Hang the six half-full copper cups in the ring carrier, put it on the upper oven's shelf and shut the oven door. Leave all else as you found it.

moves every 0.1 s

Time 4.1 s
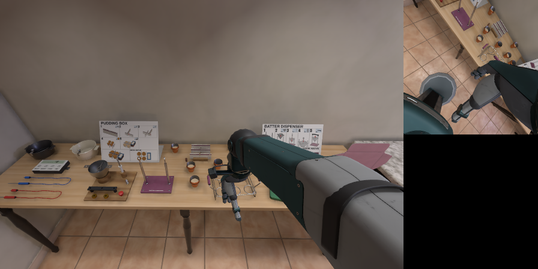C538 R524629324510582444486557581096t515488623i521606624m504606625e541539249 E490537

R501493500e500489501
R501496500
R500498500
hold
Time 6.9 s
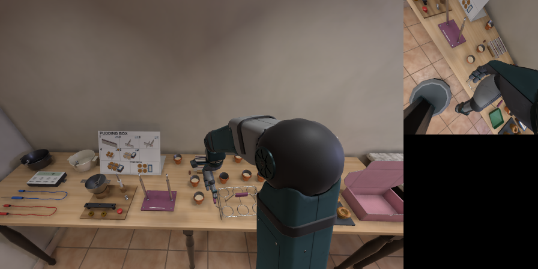C538 R510651354515582445479557579072t515503624i521591625m504590625e532541288 E490537

B562500505
B560500505
B554500505
B546500504
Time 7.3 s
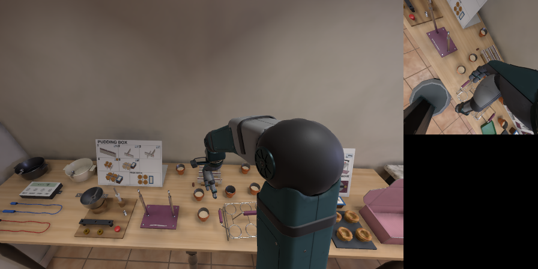C538 R510652354515582444479557579072t515503624i521591625m504590625e532541288 E490537

B535500503
B523500502
B511500501
hold
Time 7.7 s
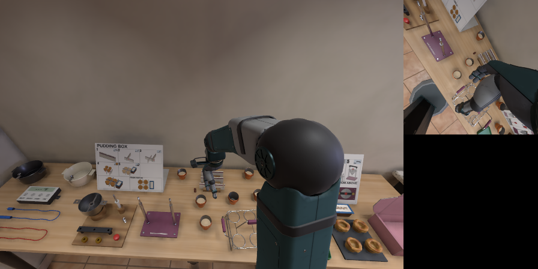C538 R510651354515582444479557579072t515503624i521591625m504590625e531541291 E490537

hold
hold
hold
R497504507501499500500
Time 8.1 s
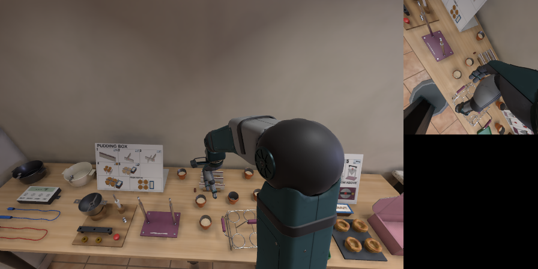C538 R510652355515582445479557579072t515503624i521591625m504590625e531541291 E490537

R493509514503497501500
R488515523505496501500
R484520531507495502500
R481523536508494502500
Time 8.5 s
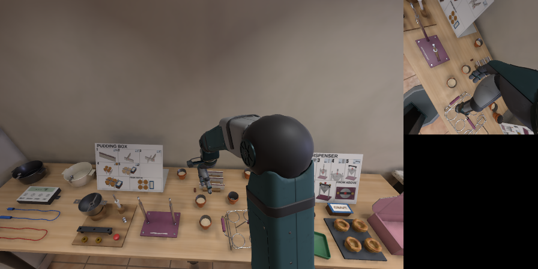C538 R504659366517586452472550582072t515503625i521590625m504590625e528545299 E490537

R480524538508493502500
R480524539509493502500
R480525539509493502500
R480525539509494502500
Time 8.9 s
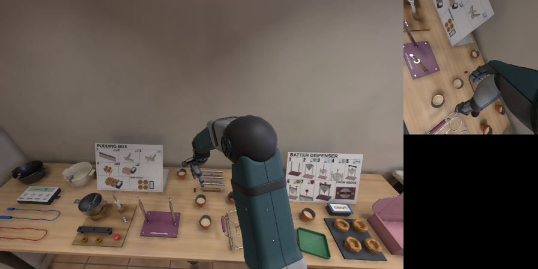C538 R496670384519592465463540584072t515503625i521590625m504590625e523553313 E490537

R479525539510494502500
R479525539510494502500
R480525539510495502500
R480525539510495502500
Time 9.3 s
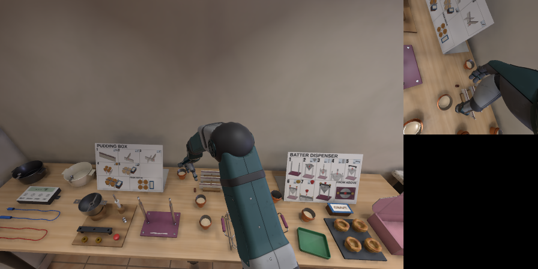C538 R487681401519596479455528585072t515503625i521590625m504590625e517565325 E490537

R480525539510494502500
R480525539510494501500
R480525539509495501500
R480525538509495502500
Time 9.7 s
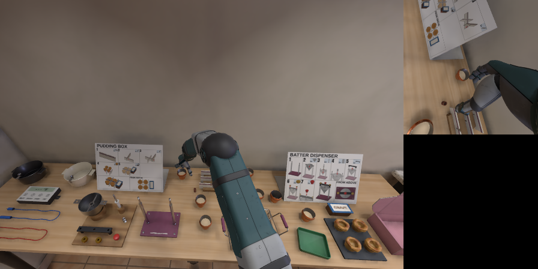C538 R478692419519598492447517583072t515503625i521590625m504590625e512579335 E490537

R480526538510495502500
R481527538510495501500
R482528537510496501500
R484527532508497501500
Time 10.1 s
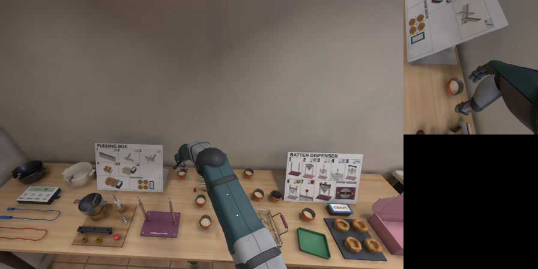C538 R470704435518598506442505581072t515503625i521590625m504590625e508599342 E490537

R487524525507497501500
R492518516505498501500
R496511508503499501500
R498506504
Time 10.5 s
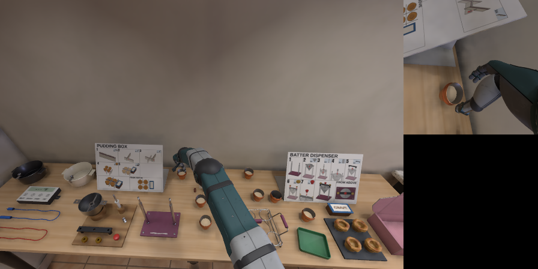C538 R467711442517598512440501580072t515503625i521590625m504590625e507613345 E490537

hold
R500501501
hold
hold
hold
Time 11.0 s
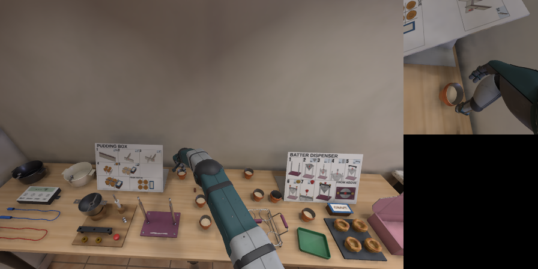C538 R467712442517598512440500580072t515503625i521590625m504590625e507614345 E490537

R500508499
R501518498t500504500i500495500m500495500
R501524498
R500524499501500500500t500504500i500495500m500495500
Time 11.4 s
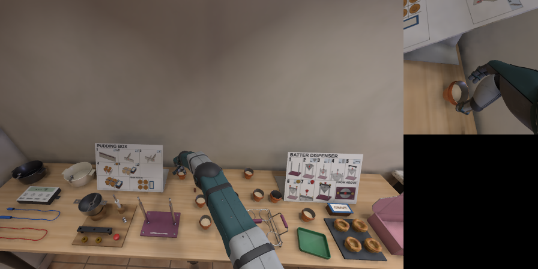C538 R467718441517598512440501580066t515506625i521587625m504587625e506619345 E490537

R500519499t500504500i500495500m500495500
R500512500t500504500i500495500m500495500
R500505500t500504500i500495500m500495500
Rt500504500i500495500m500495500
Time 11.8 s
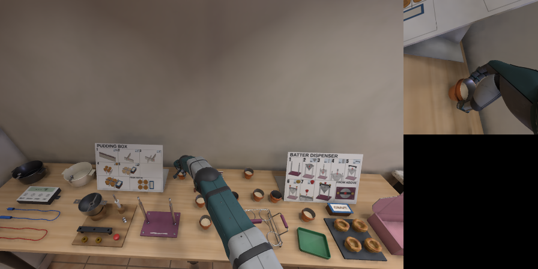C538 R467724441516598513439500580056t515510625i521581625m504581625e506624345 E490537

R500500500t500499500i500501500m500495500
Ri500501500m500495500
Rm500495500
Rt500503500i500498500m500499500
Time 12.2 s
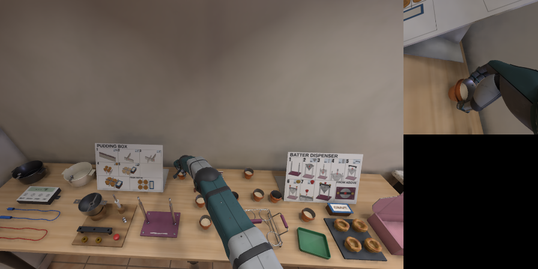C538 R467724441516598513439500580055t515509625i521581625m504576626e506624345 E490537

R501498499t500509500i500495500m500499499
R502491498t501514499i500492499m500497499
R505481495t501513499i500492499m500495498
R513471488500501500500t500513498i500491499m500492498
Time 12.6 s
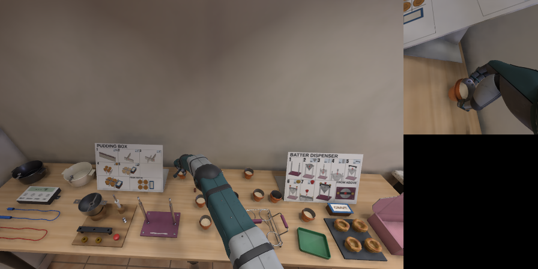C538 R468720440517598513440500580050t516513625i521578625m504576625e507618345 E490537

R521464480500502500500m500491498
R528462474499503500500
R531464470499503500500t500514499m500493499
R533467469499503500500
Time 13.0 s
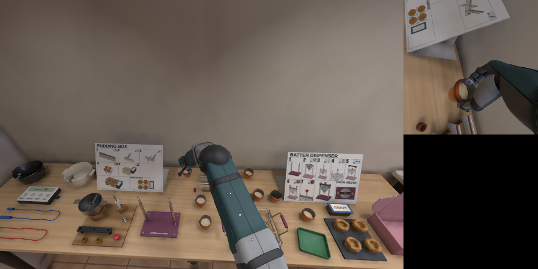C538 R479705430517598513443499582049t515512624i521577625m504575625e511593341 E490537

R535469468499504500500
R536470467499504500500
R536471467499504499500
R536471467499504499500
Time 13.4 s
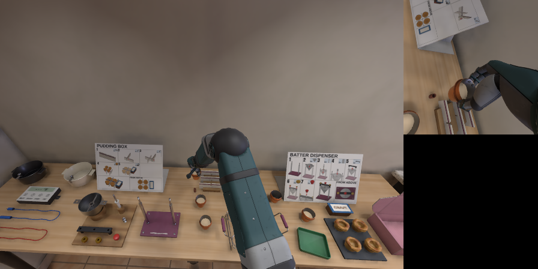C538 R493692415517598512447499585049t515512625i521577625m504575626e519572332 E490537

R536471467499505500500
R536471467499505500500
R536471468499505499500
R537471468499506500500
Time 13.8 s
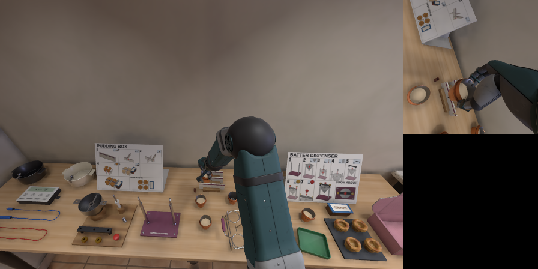C538 R508679401518598511454499589049t515512625i521577625m504575626e527557319 E490537

R537471468499507500500
R537470467499507500500
R536471467499507499500
R537471468499507499500
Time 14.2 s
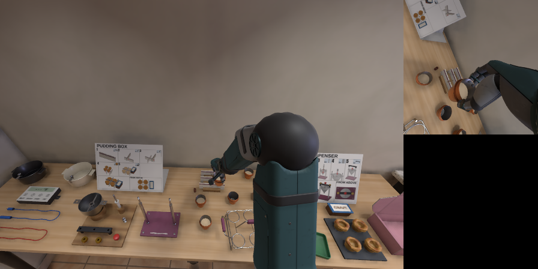C538 R523666386519598509463499593049t515512625i521577625m504575626e534545302 E490537

R536472469499508499500
R532475473499507500500
R527480478499506500500
R519487485499504500500
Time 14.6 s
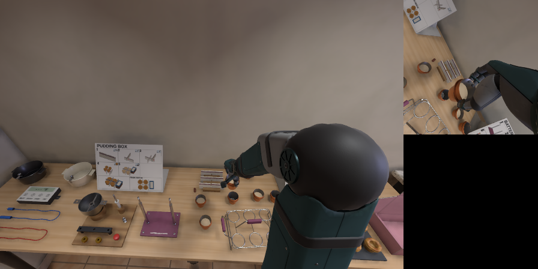C538 R536656374520598506473499596049t515512625i521577625m504575626e538539284 E490537

R511492492499503500500
R506496498
R503499500
hold
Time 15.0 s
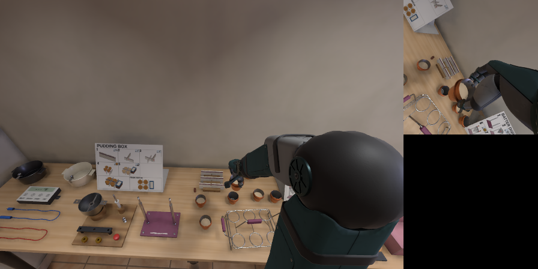C538 R539654372520598505475500597049t515512625i521577625m504575626e538539280 E490537

hold
hold
hold
R501499500 B500500502
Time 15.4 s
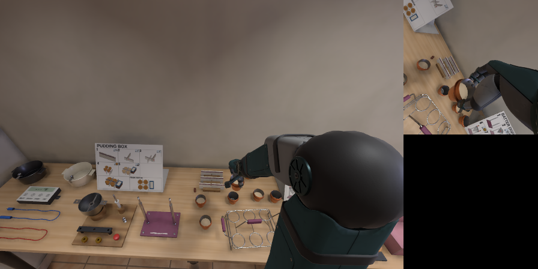C538 R539654372520598505475500597049t515512625i521577625m504575626e538539281 E490537

B500500506
B500500512
B500500519
R500500500 B500500525
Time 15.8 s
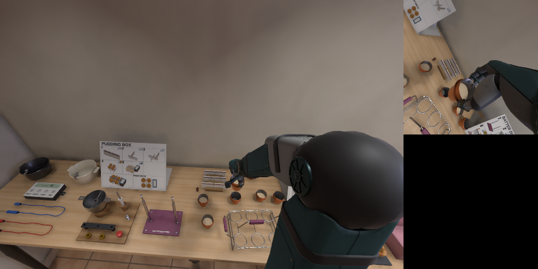C538 R539654372520598505475500597049t515512625i521577625m504575626e538539280 E490537

B500500530
B500500536
R499499500t499515498i499493499m501494498 B500500542
B500500547
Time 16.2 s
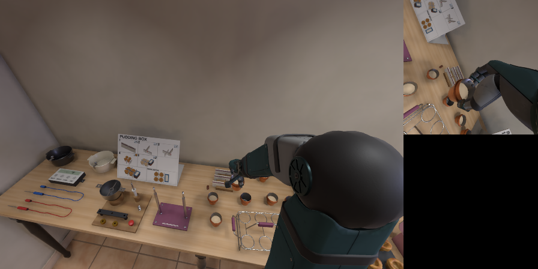C538 R539654372520598505475500597049t515512625i521577625m504575626e538539280 E490537

B500500552
B500500557
B500500561
B500500566
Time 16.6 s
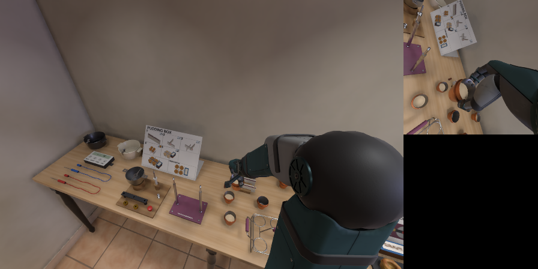C538 R539654372520598505475500597049t514512624i521577625m504575625e538539280 E490537

B500500570
B500500572
B500500576
R499500500 B500500578
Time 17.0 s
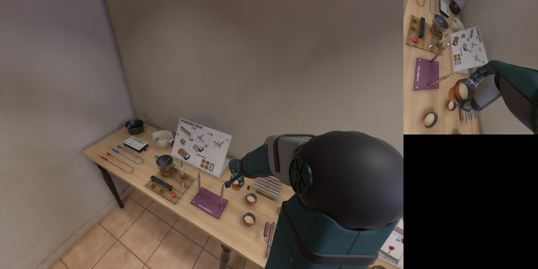C538 R539654372520598505475500597049t514512624i521577625m504575625e538539280 E490537

B500500580
B500500582
B500500584
B500500585
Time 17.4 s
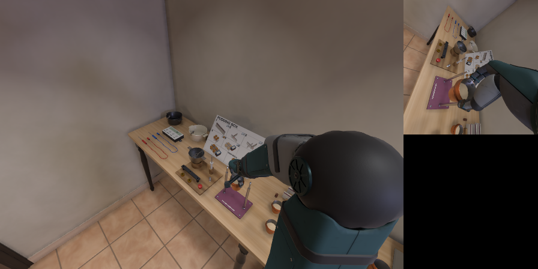C538 R539654372520598505475500597049t514512624i521577625m504575625e538539281 E490537

B500500585
B500500584
B500500583
Rt501514498 B500500583
